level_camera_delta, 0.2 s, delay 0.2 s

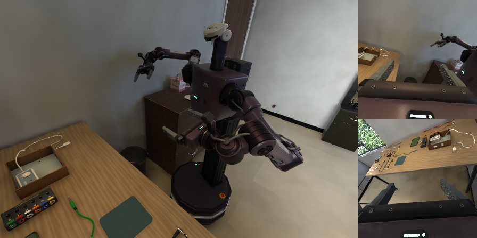R -230 364 1111, -19 50 -85, -85 35 40, 110. L 20 309 501, -66 7 75, 72 -24 65, 110. Base. Camera 1462, 3 51 86, 100 -6 0

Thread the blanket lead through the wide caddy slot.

R500500500500500500500 L500500500500500500500 B604480521
